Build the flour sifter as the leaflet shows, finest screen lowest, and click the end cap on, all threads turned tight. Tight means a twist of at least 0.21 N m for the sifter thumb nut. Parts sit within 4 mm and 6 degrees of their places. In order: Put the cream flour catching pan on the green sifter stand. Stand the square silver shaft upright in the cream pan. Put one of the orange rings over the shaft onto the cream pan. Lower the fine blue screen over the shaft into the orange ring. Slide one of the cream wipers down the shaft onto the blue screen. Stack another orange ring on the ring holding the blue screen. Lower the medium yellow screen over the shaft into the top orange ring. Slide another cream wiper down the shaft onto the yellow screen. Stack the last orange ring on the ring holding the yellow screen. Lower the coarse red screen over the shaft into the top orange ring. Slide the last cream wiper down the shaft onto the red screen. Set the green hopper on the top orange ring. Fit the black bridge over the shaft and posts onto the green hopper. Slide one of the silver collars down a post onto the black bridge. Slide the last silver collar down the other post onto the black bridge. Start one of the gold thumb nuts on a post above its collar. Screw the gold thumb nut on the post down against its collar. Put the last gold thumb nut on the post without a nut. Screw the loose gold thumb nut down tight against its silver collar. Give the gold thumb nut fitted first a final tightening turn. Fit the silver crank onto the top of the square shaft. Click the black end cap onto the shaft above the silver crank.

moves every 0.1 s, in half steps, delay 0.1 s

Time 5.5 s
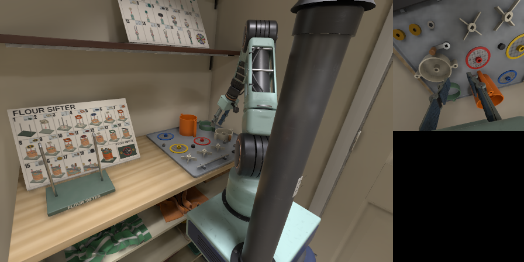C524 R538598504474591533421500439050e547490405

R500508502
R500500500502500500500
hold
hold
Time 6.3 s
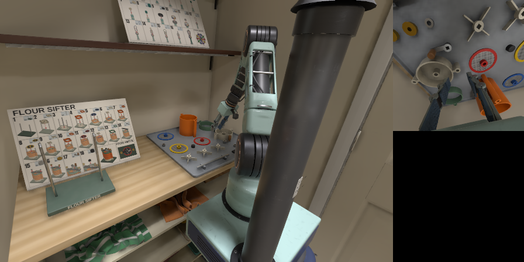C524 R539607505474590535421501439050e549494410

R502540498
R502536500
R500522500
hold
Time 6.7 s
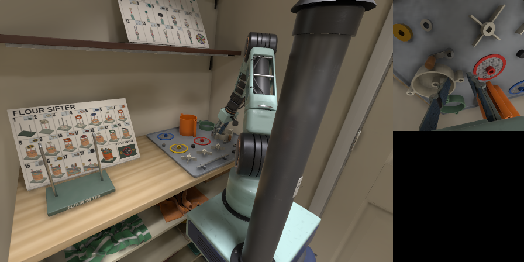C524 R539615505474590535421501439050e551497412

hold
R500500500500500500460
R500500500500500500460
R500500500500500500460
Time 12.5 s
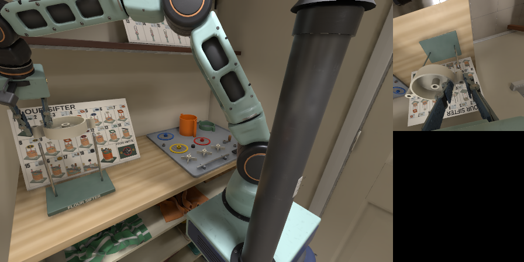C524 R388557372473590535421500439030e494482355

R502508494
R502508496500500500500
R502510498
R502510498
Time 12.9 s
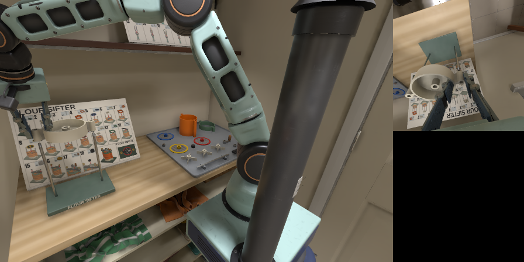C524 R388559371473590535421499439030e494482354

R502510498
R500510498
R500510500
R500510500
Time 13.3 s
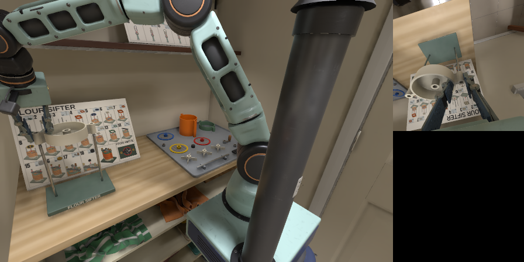C524 R388562371473590535421499439030e493482354

R500510500
R500508500
hold
hold
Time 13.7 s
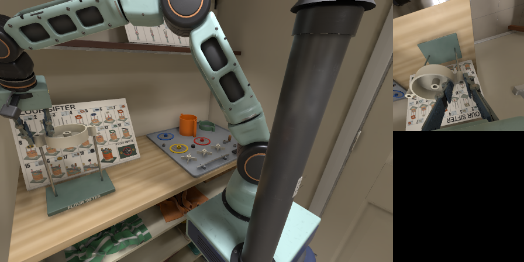C524 R388563371473590535421499439030e493482354

hold
R500522500
R500546500
R500558500
R500554500
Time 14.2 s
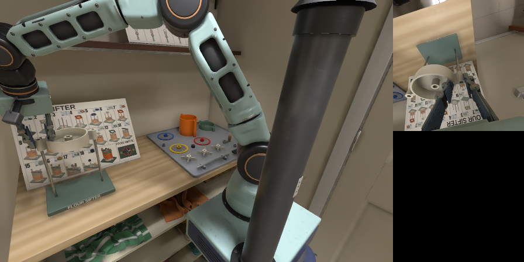C524 R388570371473590535421500439030e491483354

R500554500
R500556500
R502556500
R500556500
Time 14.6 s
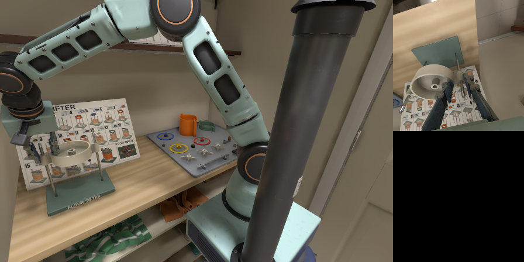C524 R388582371473590535421500439030e487486354

R500558500
R500556500
R502556500
R500554500
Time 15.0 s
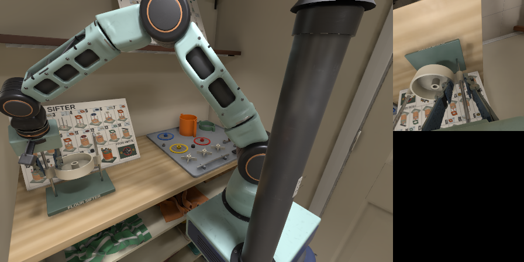C524 R388594371473590535421500439030e484489354

R500556500
R500556500
R500552500
R500542500
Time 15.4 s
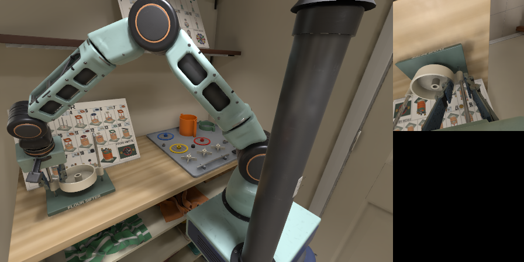C524 R388608371473590535421500439030e478494353

R502524500
hold
R500498500498500500500
hold
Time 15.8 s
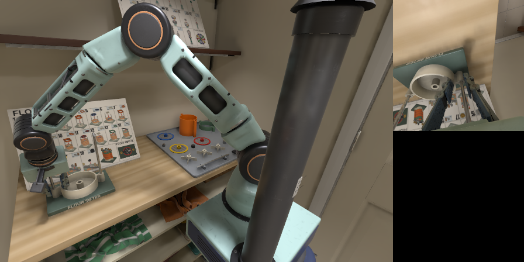C524 R388612371473590535421499439030e477495352

R500500500500500500500
hold
hold
R500500500500500500512
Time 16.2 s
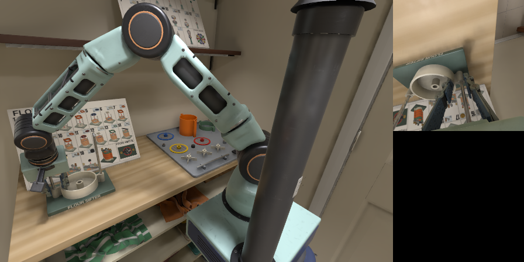C524 R388612371472590534421499439030e477495353

hold
hold
hold
hold
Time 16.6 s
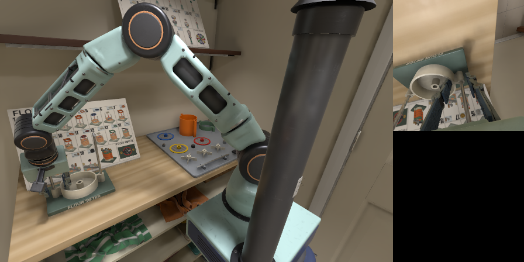C524 R388612371472590534421499439042e477495353

hold
R500472500
R500440500
R500412500
R502402500
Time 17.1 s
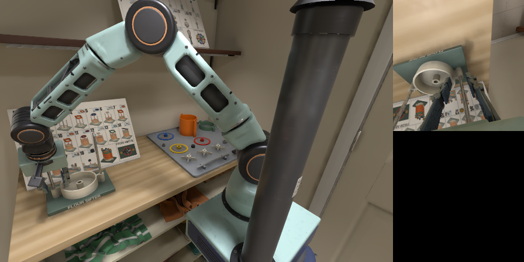C524 R388606371472590534421499439043e479493353

R500394500
R500396500
R498394500e532476508
R502394500e532478508
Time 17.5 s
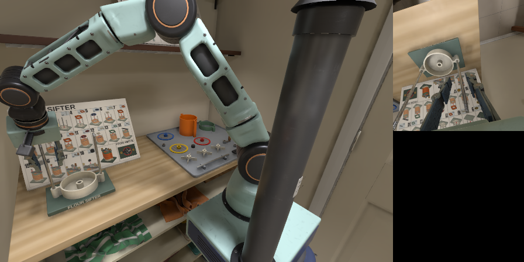C524 R388583371472590534421499439043e488485354

R510398506498504502500
R522406512494506504500
R544430524488510506500
R564460533484514510476
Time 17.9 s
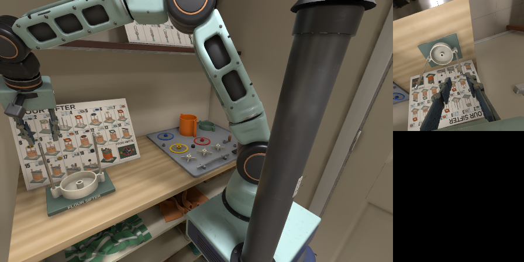C524 R392559373471590532419495441043e501478355

R580488541480518512500
R590506545476520514500
R592518547474522512500
R592524547474522512500
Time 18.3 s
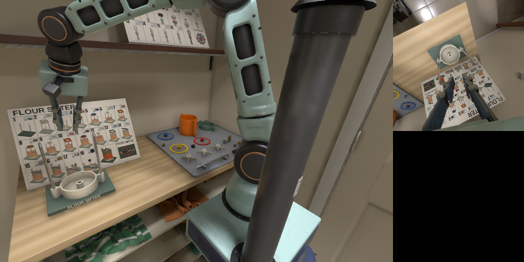C524 R407557381466591523414480453019e516472355

R592528547474522510500
R592530547474522510500
R590532547474522510500
R588532545474520508500
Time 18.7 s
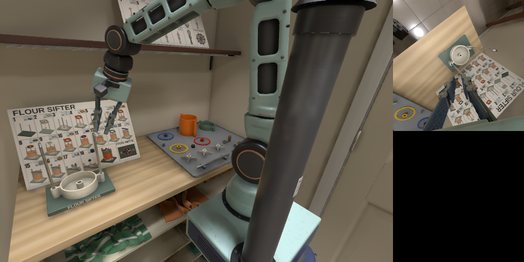C524 R428563391460591511411464473019e532468351

R590532545472520506500
R590532545472522506500
R588530545472520506500
R590530545472520506500
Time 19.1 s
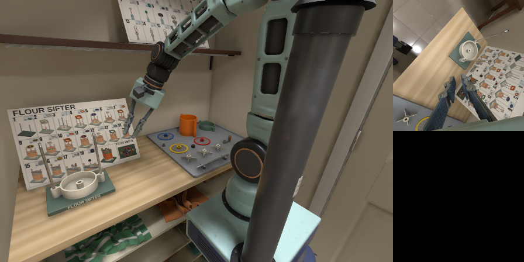C524 R448569401455589499411455496019e538468349

R590532547470520504500
R590532547470520504500
R588532547472520502500
R588532545472518502500
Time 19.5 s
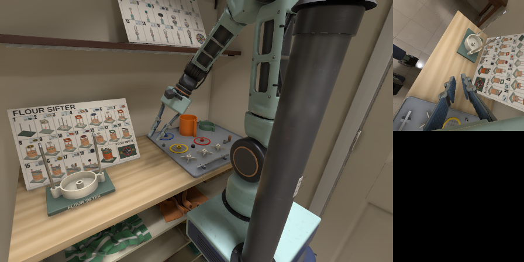C524 R468576411449585487415452520019e537468354

R590532547470518502500
R590532549470518500500
R592532547470518498500
R590532545470518498500
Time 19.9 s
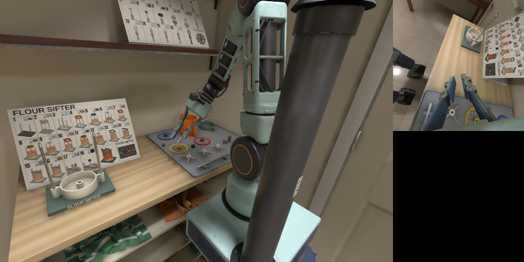C524 R488583421445580476420457542019e533471370

R590532547470518500500
R590532547468516498500
R588532545468516498500
R590532547470516498500
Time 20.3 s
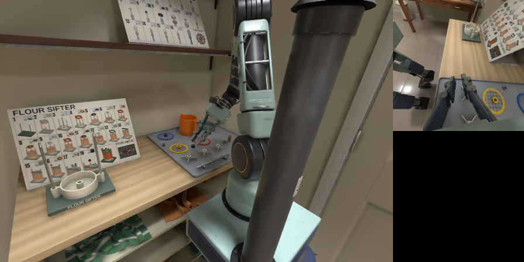C524 R511591432441572464427472563019e535483397

R590534547470516496500
R586536545470514496500
R584542543470512496500
R574546539474510496500
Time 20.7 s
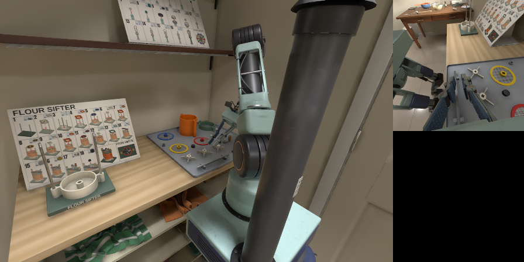C524 R528597440438565456434487574019e540495412

R548546524482508496500
R522544512492504498500
R506528504
hold
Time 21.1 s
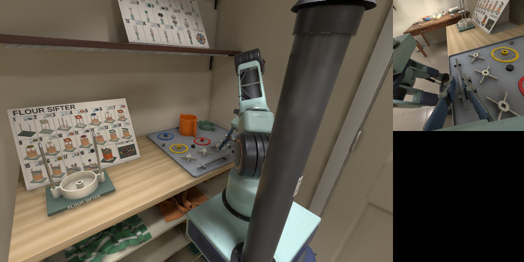C524 R540607446437559450438500579019e547511423

hold
hold
R500514500
R500528500
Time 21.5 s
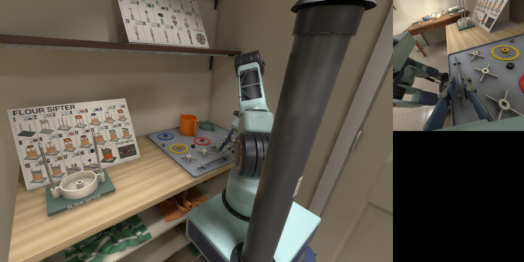C524 R540609446437559450438500579019e547511423

R500534502
R500532500
R502528500
R502526500
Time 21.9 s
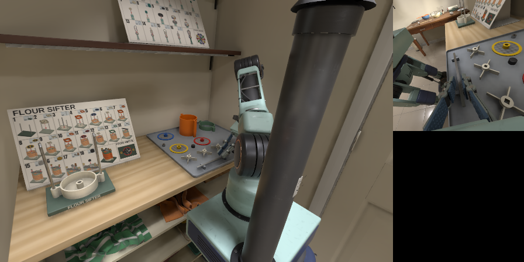C524 R540615446437559450438500579019e548515426

R500516500
hold
hold
R500500500500500500481
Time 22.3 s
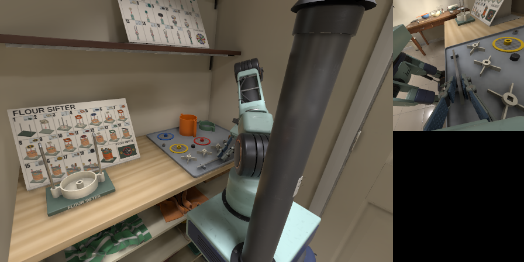C524 R540619446437560450438500579019e548517427

hold
hold
hold
hold
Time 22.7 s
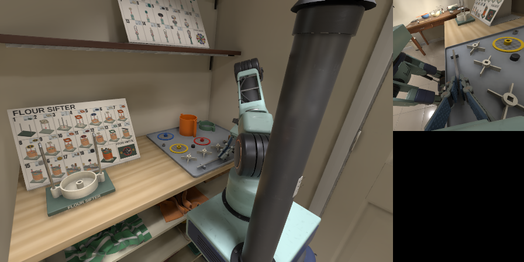C524 R540619446437560450438500579007e548517427

hold
hold
hold
Re488504502
Re476510506
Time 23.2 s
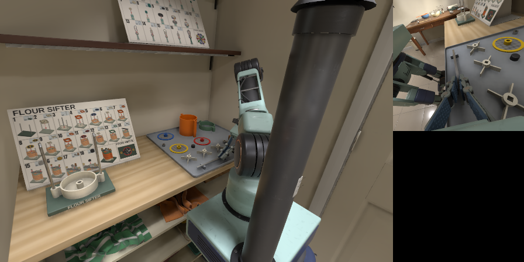C524 R540619446437560451438500579007e547518427

Re472512508
R500494500
R498470500
R490444496502500500500
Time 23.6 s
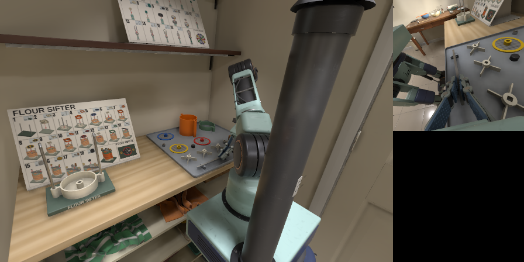C524 R540617446437560450438500579007e544519428

R470430484512496502500
R446428472520492504500
R428438463526488504500
R418452459530488506500
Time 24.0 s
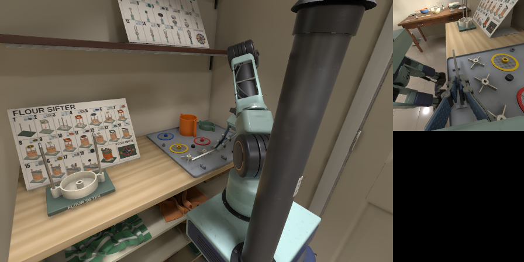C524 R531603442438564456436490576007e539504419

R414460457532486506500
R412466457534484504500
R412470457534484504500
R412470457532484504500
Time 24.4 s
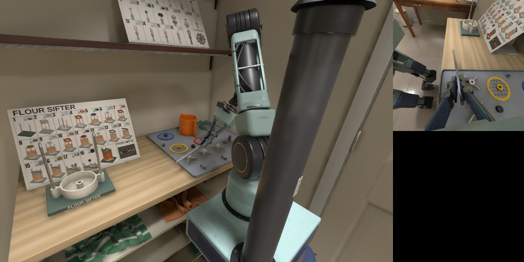C524 R510594432440574469428467561007e531482394

R416470457532484502500
R416470457532484502500
R414470455532484502500
R414470457532484500500
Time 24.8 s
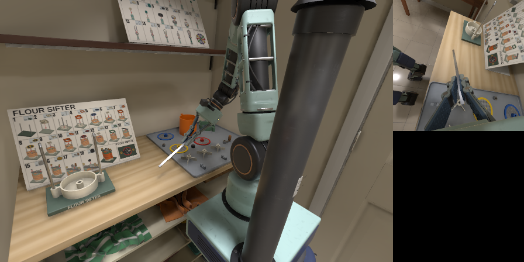C524 R490587423443580481422454542007e532472372

R412468457532482500500
R412468457532482498500
R414470457532482498500
R414470455532482498500
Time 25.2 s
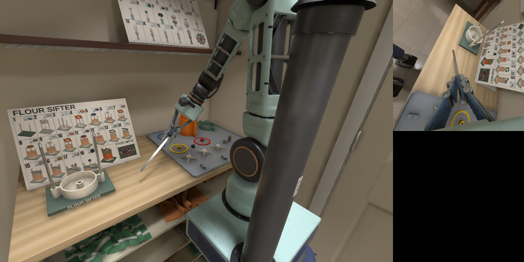C524 R473582415446584492417448521007e536468358

R414470457530482496500
R414470457530482496500
R416470457530482494500
R416470457530482494500
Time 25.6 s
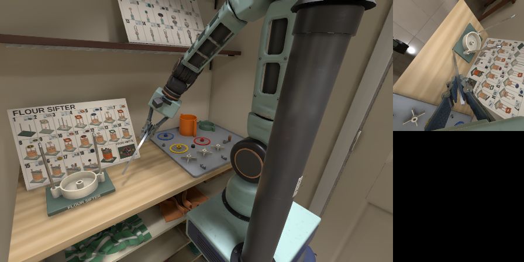C524 R454575405450586505414450498007e540468348

R412468457530480494500
R412470457530480492500
R412470457530482492500
R412470457530482492500
